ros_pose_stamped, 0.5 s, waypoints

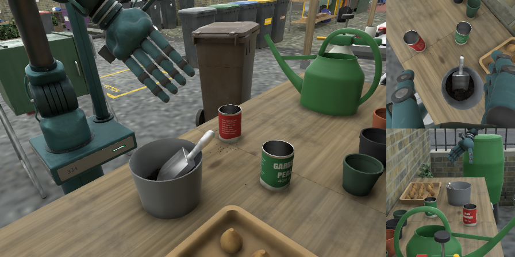R 537 121 1126, 35 54 -77, 84 -54 0, 126, tips 0 -76 144, 35 74 147, 12 74 147, -12 74 147, -35 74 147. Camera 966 -201 1278, -66 57 -48, 68 73 -7
pose: {position: {x: 0.5369, y: 0.1207, z: 1.1261}, orientation: {x: -0.825, y: -0.450, z: -0.300, w: 0.164}}
gripper: {position: 0.1261}
thumb: {thumb_x: 0.0000, thumb_y: -0.0759, thumb_z: 0.1444}
index: {index_x: 0.0345, index_y: 0.0738, index_z: 0.1468}
middle: {middle_x: 0.0115, middle_y: 0.0740, middle_z: 0.1469}
ring: {ring_x: -0.0115, ring_y: 0.0737, ring_z: 0.1467}
little: {little_x: -0.0345, little_y: 0.0742, little_z: 0.1468}

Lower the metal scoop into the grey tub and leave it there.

finished: true
